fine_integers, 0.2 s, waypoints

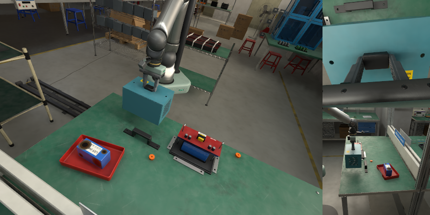R 347 -229 247, 0 0 -100, -75 -67 0, 48. Base. Camera 949 -491 662, -67 39 -63, 37 91 17
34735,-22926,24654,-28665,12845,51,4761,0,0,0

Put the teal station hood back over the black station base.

37393,-21291,28805,-28660,12822,3,3734,1,2,1
